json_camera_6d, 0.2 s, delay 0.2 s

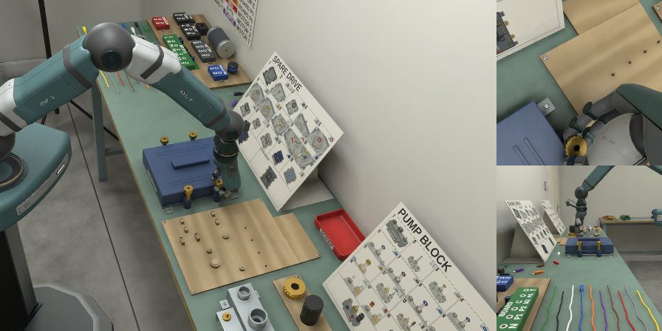R -84 48 1498, -46 23 86, 41 91 -3, 12, tips 11 33 124, 26 60 125, 5 60 124. Base. Camera 1109, 12 -73 -67
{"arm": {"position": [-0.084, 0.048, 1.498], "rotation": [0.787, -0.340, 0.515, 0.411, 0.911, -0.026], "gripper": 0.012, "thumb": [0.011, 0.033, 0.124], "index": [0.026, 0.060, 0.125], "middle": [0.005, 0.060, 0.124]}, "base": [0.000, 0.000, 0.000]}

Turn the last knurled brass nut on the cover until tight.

{"arm": {"position": [-0.082, 0.049, 1.496], "rotation": [0.813, -0.309, 0.494, 0.378, 0.925, -0.044], "gripper": 0.000, "thumb": [0.023, 0.061, 0.112], "index": [0.021, 0.045, 0.119], "middle": [0.005, 0.048, 0.119]}, "base": [0.000, 0.000, 0.000]}
